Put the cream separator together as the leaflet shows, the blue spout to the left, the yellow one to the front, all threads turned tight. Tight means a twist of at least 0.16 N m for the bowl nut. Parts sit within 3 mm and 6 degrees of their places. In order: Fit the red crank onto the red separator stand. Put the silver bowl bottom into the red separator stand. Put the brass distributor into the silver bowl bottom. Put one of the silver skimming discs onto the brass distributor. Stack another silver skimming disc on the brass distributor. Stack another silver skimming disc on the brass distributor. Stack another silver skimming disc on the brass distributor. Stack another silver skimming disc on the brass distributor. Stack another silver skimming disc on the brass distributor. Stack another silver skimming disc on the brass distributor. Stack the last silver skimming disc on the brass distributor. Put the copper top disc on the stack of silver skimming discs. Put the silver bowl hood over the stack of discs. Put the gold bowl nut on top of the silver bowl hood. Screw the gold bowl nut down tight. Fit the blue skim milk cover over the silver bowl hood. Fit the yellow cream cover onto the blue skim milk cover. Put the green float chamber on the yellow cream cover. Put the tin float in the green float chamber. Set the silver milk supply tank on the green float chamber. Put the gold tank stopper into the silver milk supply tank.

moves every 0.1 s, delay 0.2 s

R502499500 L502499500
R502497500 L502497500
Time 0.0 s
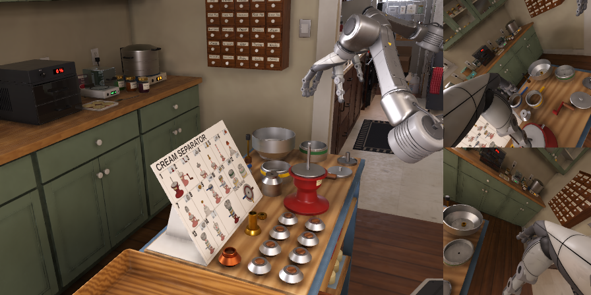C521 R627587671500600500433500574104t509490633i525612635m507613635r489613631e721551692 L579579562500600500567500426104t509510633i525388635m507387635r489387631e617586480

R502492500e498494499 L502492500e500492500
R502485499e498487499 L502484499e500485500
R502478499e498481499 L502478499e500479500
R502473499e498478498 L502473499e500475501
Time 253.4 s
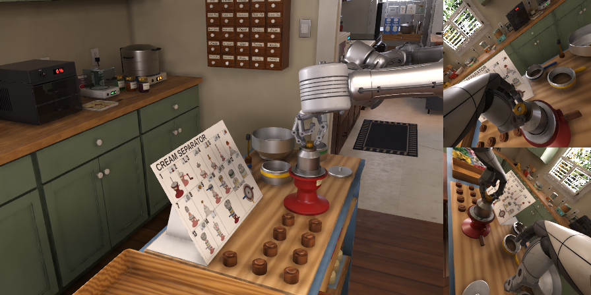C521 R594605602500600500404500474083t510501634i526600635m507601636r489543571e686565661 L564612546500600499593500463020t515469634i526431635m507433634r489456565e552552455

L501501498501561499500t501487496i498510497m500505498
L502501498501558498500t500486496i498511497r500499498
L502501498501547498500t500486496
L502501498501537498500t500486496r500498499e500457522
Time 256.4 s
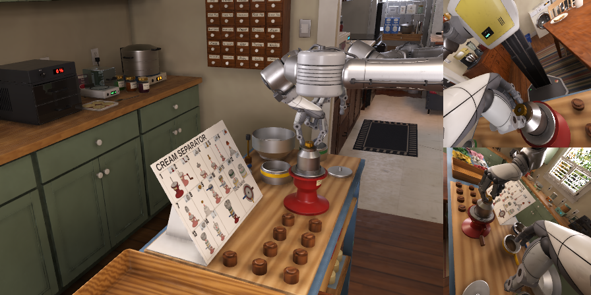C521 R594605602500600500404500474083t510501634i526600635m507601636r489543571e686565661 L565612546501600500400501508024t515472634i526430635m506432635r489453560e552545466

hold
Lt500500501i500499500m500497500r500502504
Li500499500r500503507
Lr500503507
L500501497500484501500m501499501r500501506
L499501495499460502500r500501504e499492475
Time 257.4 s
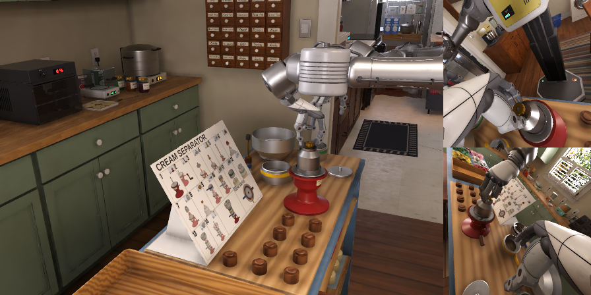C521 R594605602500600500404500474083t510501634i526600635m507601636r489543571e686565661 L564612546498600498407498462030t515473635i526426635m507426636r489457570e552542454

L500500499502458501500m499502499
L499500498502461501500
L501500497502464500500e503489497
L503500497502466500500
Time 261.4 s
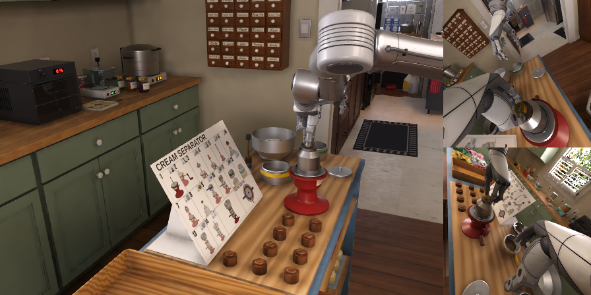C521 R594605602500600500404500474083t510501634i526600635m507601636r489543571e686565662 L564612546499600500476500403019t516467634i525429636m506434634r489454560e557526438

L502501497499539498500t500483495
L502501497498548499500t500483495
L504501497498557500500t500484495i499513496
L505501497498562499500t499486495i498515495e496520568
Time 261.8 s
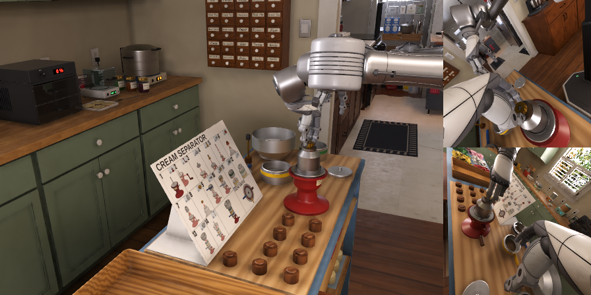C521 R593605602500600500404500474083t510501634i526600635m507601636r489543571e686565662 L563612546499600501430500428019t516466634i525427636m506434634r489454560e554537442

L503501496498559499500t499485495i499513496e500512568
L502501496498538500500t499484495
L501501497498515500500t499483495i499510498
Lt499483495
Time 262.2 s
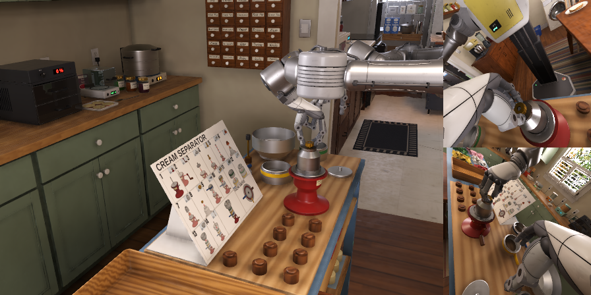C521 R594605602500600500404500474083t510501634i526600635m507601636r489543571e686565662 L564612547500600501400500502019t516467634i526430635m506433634r489454560e552545462

L500501495499501500500t499483494
Lt499483495
Lt499483495
L501500498500500500500t499483495
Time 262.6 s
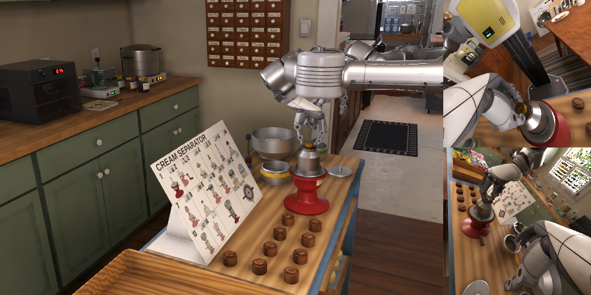C521 R594605602500600500404500474083t510501634i526600635m507601636r489543571e685565662 L564612547501600501400501508019t516467634i526430636m506434634r489454560e552546466

Lt499483495
Lt499483495i498511497
Lt499483495
L501500498500500500500t499483495
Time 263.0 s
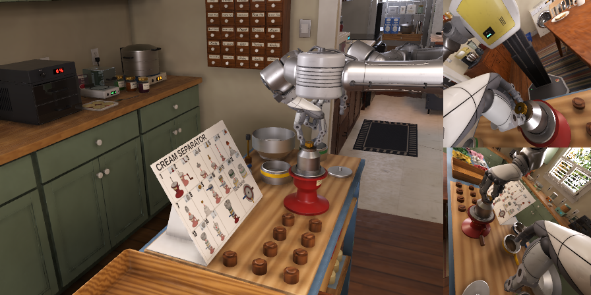C521 R594605602500600500404500474083t510501634i526600635m507601636r489543571e685565662 L564612547501600501400501507019t516467634i526430636m506434634r489454560e552546466

Lt499483495
Lt499483495
Lt499483495
Lt499483495
Lt498483495
Lt498483495
Lt498483495
Lt498483495
Lt499491498i499506499m500502499
Lt500499500i500501500m500501500
Lt500501500i500499500m500499500
hold
Lt500500499i500499500m500498500
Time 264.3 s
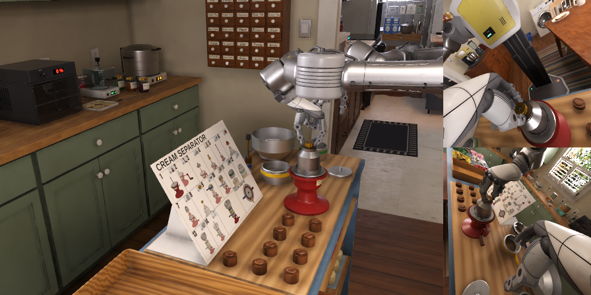C521 R594605602500600500404500474083t510501634i526600635m507601636r489543571e686565662 L565612547501600501400501507021t515469635i526429636m506434635r489454560e552546466

Lt500500499i500499500
Lt499504500i500496500m500495500
Lt499504500m500495500
Lr500500501
Lt500501500i500500499r500502505
Lm501499500r500503507
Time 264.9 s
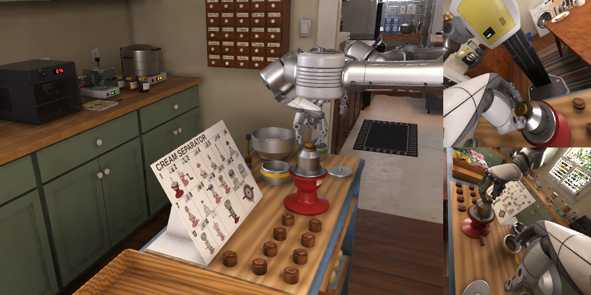C521 R594605602500600500404500474083t510501634i526600635m507601636r489543571e685565662 L565612547501600501400501507030t515473634i526425636m506428635r489454560e552546466

Lr500503507
L501501497499489501500r500501506
L500501494498467502500
L500501491499448502500i500501500r500499503e500487461
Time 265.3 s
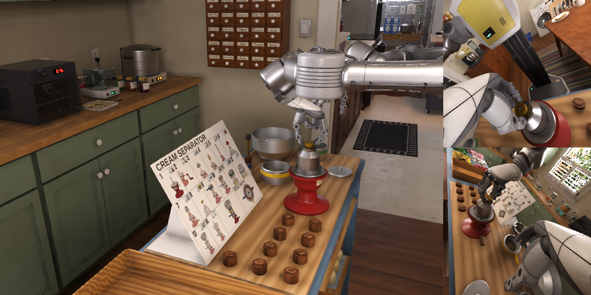C521 R594605602500600500404500474083t510501634i526600635m507601636r489543571e685565662 L565612547501600501400501506031t515473634i526425635m507427635r489457568e552546466

L500501492501440501500e503480454
L500500495502442501500r500500501
L500500498502450500500
L500500499502457500500m500502500e506470488
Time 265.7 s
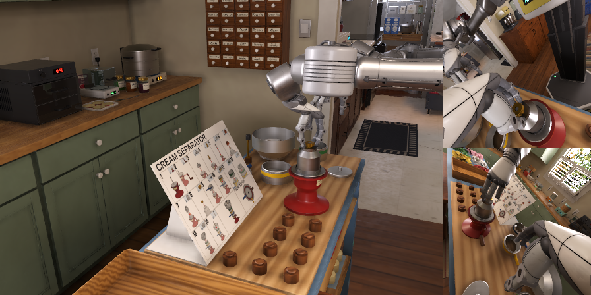C521 R594605602500600500404500474083t510501634i526600635m507601636r489543571e685565662 L564612545498600498421497438031t515473634i526426635m507425635r489456571e553541449

L500500499502460500500
L501500497502463500500e504482498
L503500497502465500500
L502500497502465501500
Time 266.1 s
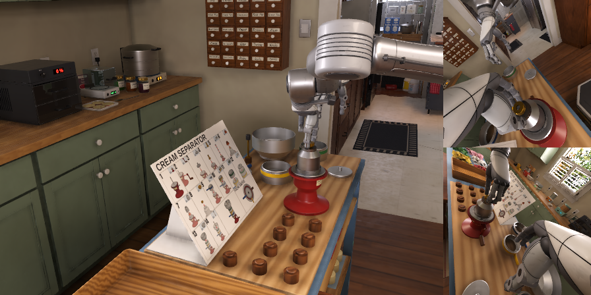C521 R594605602500600500404500474083t510501634i526600635m507601636r489543571e686565662 L564612545499600497472497404031t515473634i526426635m507426635r489457572e556530439

L501501498501457501500
L500501498501447501500
L500501499502441502500
L500501499502439502500e488526553
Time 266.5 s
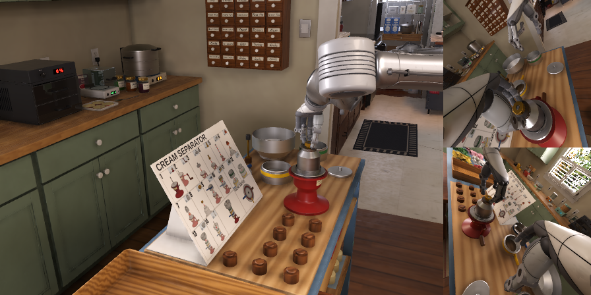C521 R594605602500600500404500474083t510501634i526600635m507601636r489543571e685565662 L565612545500600497528497404032t515473634i526425635m507425636r489457572e556538434

L501501499501438502500
L501500500500439502500e494514578
L501501499499456502500
L501500499499480502500
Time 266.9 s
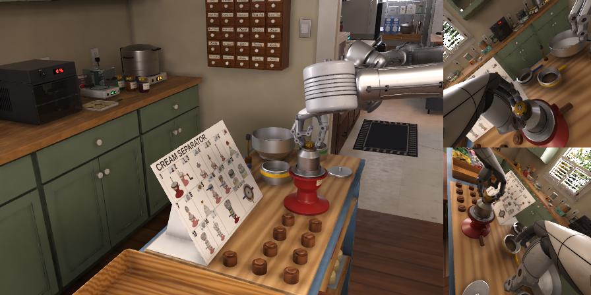C521 R594605602500600500404500474083t510501634i526600635m507601636r489543571e686565661 L565612545501600500592499460031t515473634i526426635m507426635r489457572e553549447

hold
hold
hold
hold
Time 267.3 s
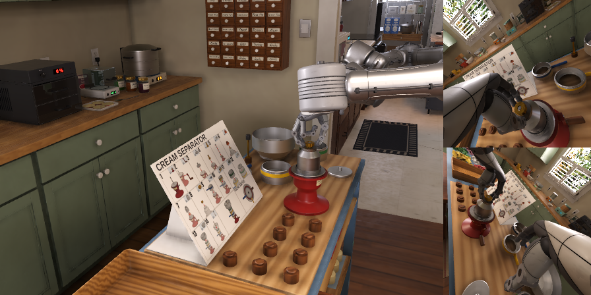C521 R594605602500600500404500474083t510501634i526600635m507601636r489543571e685565661 L565612545499600500599501488031t515473634i526426635m507426635r489457572e552552459

Lt500498500i500502500m500502500
Lt501495500i500504500m500505500
Li500504500
Lt501496500i500499500m500505500
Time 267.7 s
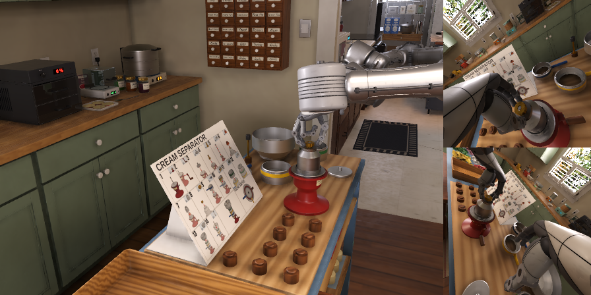C521 R594605602500600500404500474083t510501634i526600635m507601636r489543571e686565661 L565612545499600499599501488029t515472634i526427635m507427635r489457572e552552459

Lt501496500
Lt500497499i499503499m500502499
Lt500491498i499507499m499504498r500500497
Lt500494498i499506499
Lt500494498r500500497
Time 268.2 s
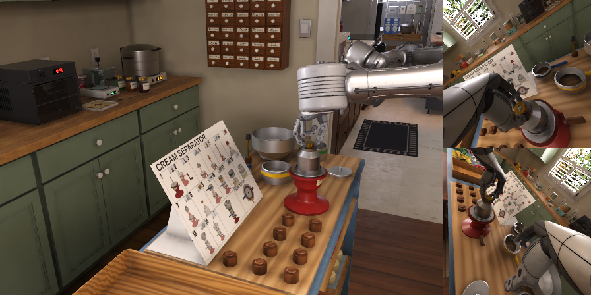C521 R594605602500600500404500474083t510501634i526600635m507601636r489543571e686565661 L565612545499600499599501488022t516468634i526427635m507431636r489457571e552552459

L500500498t500492498i500506499r500500497
L500500499500507500500t500490497m500504498r500500497
L500501500500529499500t500490498r500500497
L499501501500549498500t500489497i499507498m500504499r500500497e501489464
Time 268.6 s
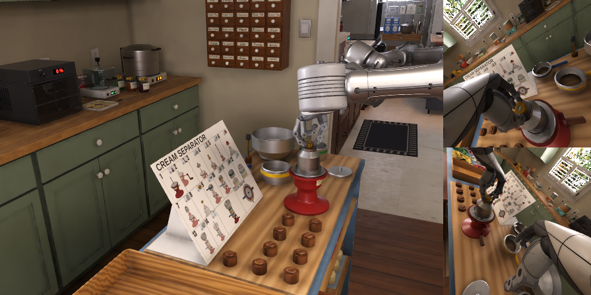C521 R594605602500600500404500474083t510501634i526600635m507601636r489543571e686565661 L565612545499600499599501487021t516467634i526428636m506432635r489457567e552552459

L499500499500560499500t500489497r500499497
L500500499501562499500t500487496i499507498m501506498r500499497e506482461
L501500499502561499500t500485496i499508498m501506498
L501500499502557498500t500484495i499508498m501507497r500499498e505465493
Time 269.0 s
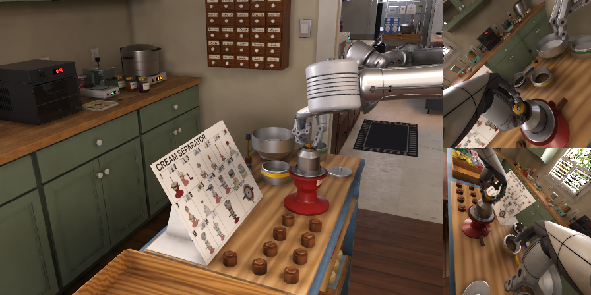C521 R594605602500600500404500474083t510501634i526600635m507601636r489543571e685566662 L565612546500600497568498427020t516467634i526429635m506432635r489456563e553548444

L502500499502548498500t500485496i498509498m500506498
L502500499501538498500t500485496r500499499e501456524
L501500499501533499500t500485496r500498499
L501500499500533500500t500485495e497483530
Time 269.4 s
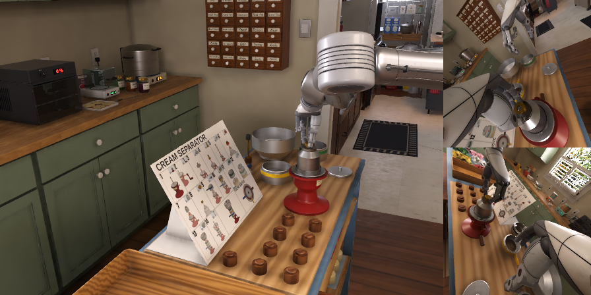C521 R594606602500600500404500474083t510501634i526600635m507601636r489543571e686565662 L564613546499600499499499400019t516467634i525429635m506433635r489455561e556535435

L502500498500535500500t500484495m501504498e492520521
L504500498499538498500t500483495i499512497m501503499e489546517
L504500497499541498500t500484495e489550527
L504500497499550499500t500484495e490538545
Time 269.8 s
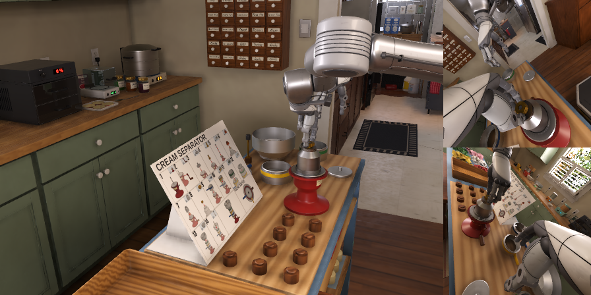C521 R594605602500600500404500474083t510501634i526600635m507601636r489543571e686565662 L563612547498600500453499412018t516466634i525428636m506435634r489453560e556529440

L504500497498558499500t499485495e494525558
L505501495498562499500t499486496i499515496e496518568
L504501494498557499500t499486496i499514496e500511566
L502500494498536499500t499485495
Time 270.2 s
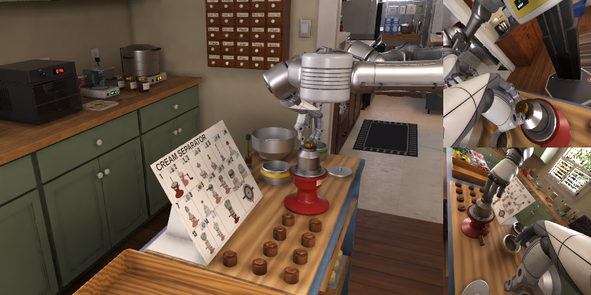C521 R594606603500600500404500474083t510501634i526600635m507601636r489543571e686565662 L564612547499600501406499466018t516466634i525428636m507436634r489453560e552544452

Lt499484495
L500501493498503500500t499484495i499511497
Lt499483495
L501500498500500500500t499483495
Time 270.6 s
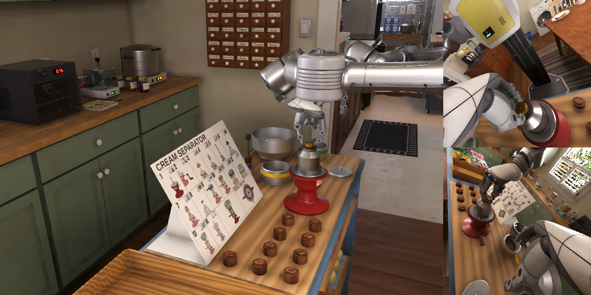C521 R594605602500600500404500474083t510501634i526600635m507601636r489543571e685565662 L564612547500600501400500507018t516467634i526429636m507435635r489453560e552547465

Lt499483495
Lt499483495
Lt499483495
Lt499483495
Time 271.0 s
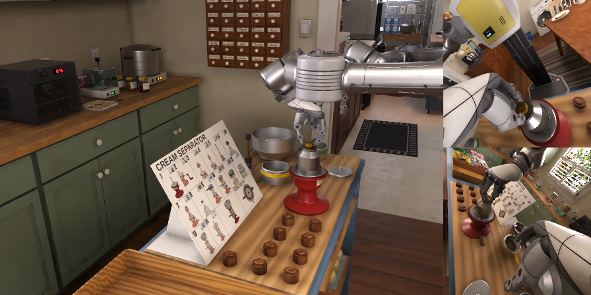C521 R594605602500600500404500474083t510501634i526600635m507601636r489543571e685565662 L564612548501600502400501507018t516467634i526429636m507435635r489453560e552547465

L501500498500500500500t499483495m500503499
Lt499483495
Lt499483495
Lt499483495
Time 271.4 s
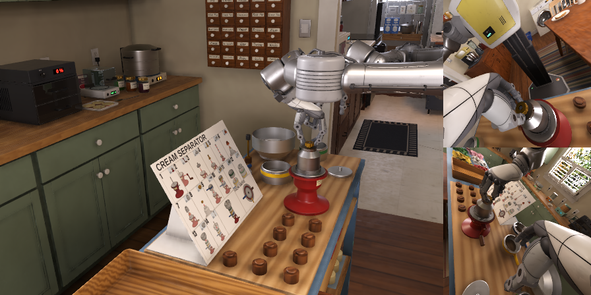C521 R594605602500600500404500474083t510501634i526600635m507601636r489543571e685565662 L564612548501600502400501507018t516467634i527429636m507435635r489453560e552548466

Lt499483494
Lt499483494i498512496
Lt499483494
Lt499484495
Lt499487496i498509497m500502499
Lt500495499i499503499m500501500
Lt500501500i500499500m500499500
hold
Li500499500m500499500
Lt500500499i500499500m500499500
Lt500502500i500497500m500497500
